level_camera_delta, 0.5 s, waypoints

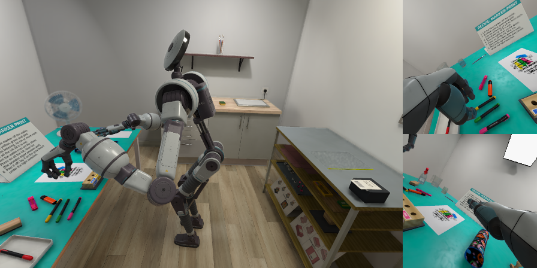R -669 696 1296, -40 89 -22, -81 -45 -37, 36, tips 74 128 92, 38 178 119, 6 189 126. L -634 585 754, 0 100 0, 99 0 15, 20, tips 22 -38 153, 34 -78 155, 9 -78 154. Base. Camera 810, 2 42 91, 100 -5 0

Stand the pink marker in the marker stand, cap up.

R500508492499499500499t499500500i500500500 L520659474500497500501t500500500i500500500m500500500 B500500500
